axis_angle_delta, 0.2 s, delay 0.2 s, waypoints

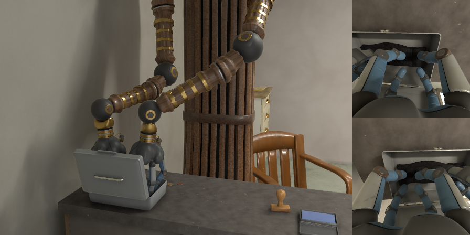R 609 -237 51, 0 10 -99, 71 70 7, 39, tips 0 -31 176, 27 0 175, 0 27 175, -28 0 175. L 609 -106 51, 0 -11 -99, -71 70 -7, 52, tips 0 36 178, 35 0 178, 0 -35 178, -35 0 178. Camera 1720 426 577, -92 -33 -21, -34 94 -1

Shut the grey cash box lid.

right position: -0.1 -0.2 2.7; rotation: 1.00 -0.01 -0.04 1.1; gripper: 5.4; thumb: 0.0 -0.6 0.2; index: 1.0 0.0 0.4; middle: 0.0 1.0 0.4; ring: -1.0 0.0 0.4
left position: -0.1 0.2 2.7; rotation: -0.56 -0.22 -0.80 0.7; gripper: 5.5; thumb: 0.0 0.1 0.0; index: 0.2 0.0 0.1; middle: 0.0 -0.2 0.1; ring: -0.2 0.0 0.1
